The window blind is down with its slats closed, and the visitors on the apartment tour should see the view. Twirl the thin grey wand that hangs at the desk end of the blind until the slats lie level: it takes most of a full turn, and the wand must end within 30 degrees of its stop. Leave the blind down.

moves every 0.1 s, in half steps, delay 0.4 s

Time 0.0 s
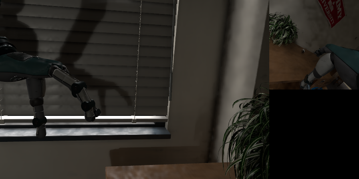C513 R474535350545588484580452463096t515488623i521606624m504606625e454420353

hold
Rm500498500
Ri498500500m500481499
Ri496500500m500456485
Ri495500500m501446462
Rm502461457
Ri498500500m502484470
Rm501496488
Rm500499494
Rt500501500i500499500m500500496
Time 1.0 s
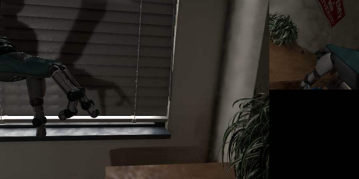C513 R474535350545588484580452463073t515488623i516604624m505548590e454420353

R505502509501498499500t500512501i500489501m500500497
R514504520504494499500t500513501i500487501
R525506537506490497500t500514501i500486501
R531506553509486497500t500513500i500486500
R538510569511484497500t500513500i500487500
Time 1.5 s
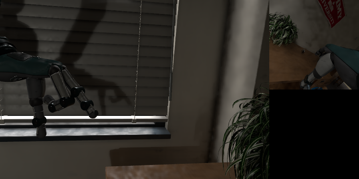C513 R474536351546588485580452463060t515495624i516597625m506544575e454420354

R545514582513480496500t500513500i500488500
R549518592514480497500t500511500i500495500
R549522594514480500500t500502500i500495500
R549524594513480499500t500502500
R549524592513480499500t500499500i500499500
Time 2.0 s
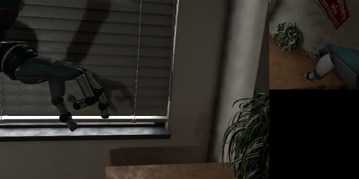C513 R483538366549587498583453470032t515513624i516578625m506544575e459422367

R550526593513482502500t500507499i500493499m500500498
R549528592513484502500t500501500i499500500m500500499
R550528590511484500500t500507499i500494499m500500499
R552530592510484502500t500499500i500502500m500500501
R550528590508486503500t500499500
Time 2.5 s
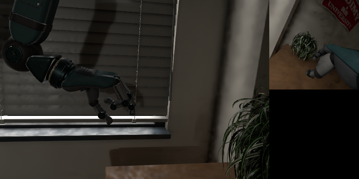C513 R498546394547586519588457481022t515521624i516571625m506544573e462426385

R550528590510486504500
R552526592508488503500
R550526590508488503500
R550524593508488503500
R549522592507488504500
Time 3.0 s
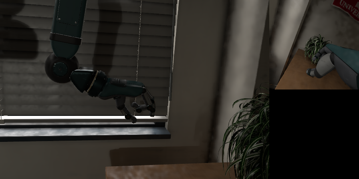C513 R511554419541585533591460489022t515521624i516573625m506544574e462432400

R547518593507490504500
R547514593506490503500
R546514594506490503500
R543512597504490504500
R542506599504490504500
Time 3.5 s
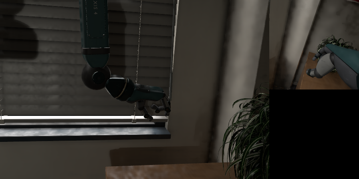C513 R523559443535584541593464495022t515521624i516573625m506544574e461441412

R539500598506492503500
R536498598506492503500
R532494600504492504500
R526490594504492504500
R521488580504494504500
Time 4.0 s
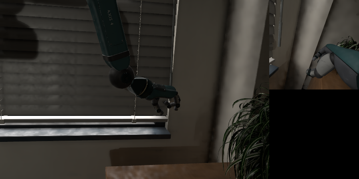C513 R535562473527583549595468503022t515521624i516573625m506544574e457451422

R514488564503494503500
R509488550501496501500
R506490530501498501500
R503496511
hold
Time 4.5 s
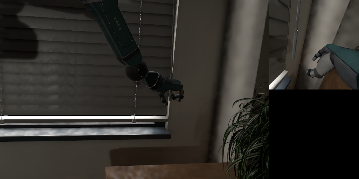C513 R540560495520583553595471508022t515521624i516573625m506544574e453461429

R500500500
Rt500501500
R501500507499498499500t500504500i500496500
R501500518
R501500530500496497500
R501500535500496497500t500505499i500496499m500500499
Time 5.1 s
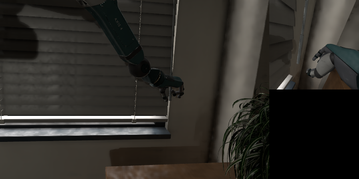C513 R541559498519582553596472509022t515521624i516573625m506544574e452462430

R501500535500496500500t500499500i500501500m500500501
R501500535500496500500t500505499i500495499m500500499
R499498531500496500500t500498501i500503501m500500501
R497500523t500504500i500497500m500500499
R497500514500498500500t500498501i500502501m500500501
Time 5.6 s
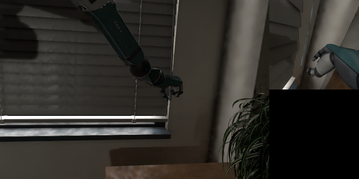C513 R541559505518582554595471513015t515526624i516568625m506544574e450468432

R498500510i499500500
hold
hold
Rt500499500
hold
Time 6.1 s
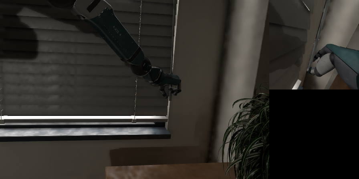C513 R540559511517583554594471515014t515527624i516568625m506543574e448474433

Rt500502500
Rt500506500i500496500
hold
Rt500505500i500496500
Rt500505500i500496500
Rt500505500i500496500
Rt500505500i501495500
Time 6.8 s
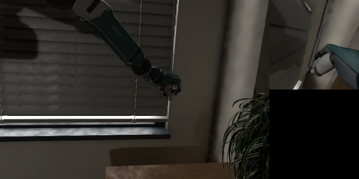C513 R540559511517583554594471515009t515530625i515566625m506543574e448474433

Rt500500499i501495500
Rt500500499i501495500
Rt500502500i500499500
Rt500507499i500497499m500500499
Rt501511497i501494497m500500497
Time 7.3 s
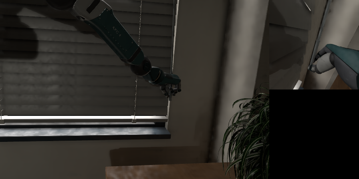C513 R540559511517583554594471515003t515534624i516560626m506543575e448474433

hold
Ri501492498m500500497
Rm500500497
Rm500500497
Rm500500497
hold
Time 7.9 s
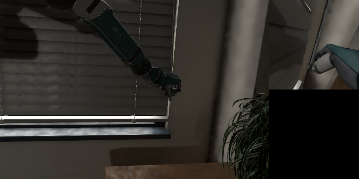C513 R540559511517583554594471515000t515536624i516559625m506544572e448474433

Rm500500497
hold
Rm500500497
hold
Rm500501497
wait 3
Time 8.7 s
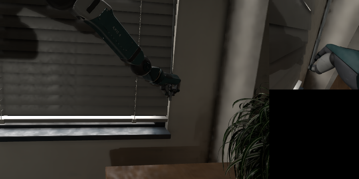C513 R540559511517583554594471515001t515535624i516558626m507544564e448474433

Rt501507498i501493498m500500501
Rt500498500i500502500m500500502
Rt499495500i500505500m500500503
Rt496497500i503504500
R500500500t492500500i507501500m500500502
Rt490504500i510497500m500500502
Rt491505500i508495500
Rt497506500i503494500m500500502
Rt504508499i498492498
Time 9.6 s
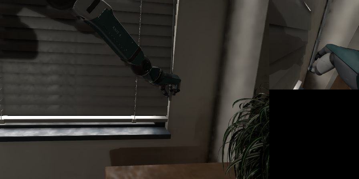C513 R540559511517583554594471515007t511532624i519562626m507545566e448474433

Rt508510499i496490498
Rt509506499i496492498
Ri496493498
Rt508506499i496493497m500500501
Rt508506498i496493497
